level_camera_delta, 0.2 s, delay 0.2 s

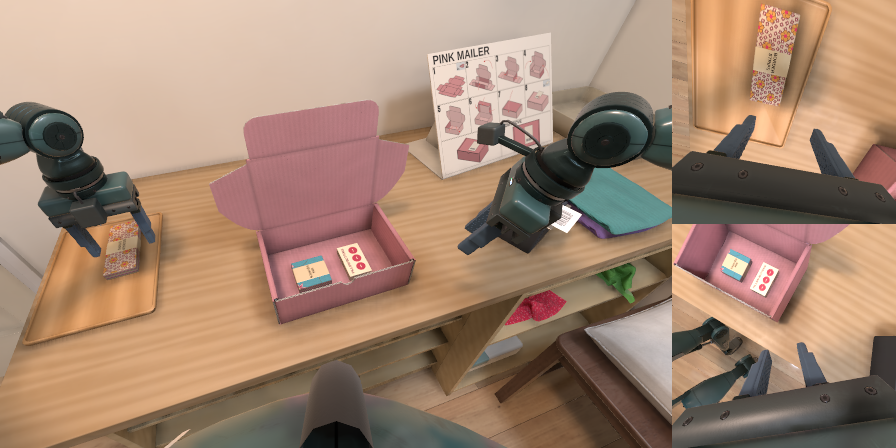R 205 350 327, -33 93 17, 49 1 87, 36. L -371 408 368, 1 100 -2, 93 0 37, 76. Base. Head 0 45. Camera 505, 0 70 71, 100 0 0

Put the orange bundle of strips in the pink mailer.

R500500500 L442506556501499500500 B500500500
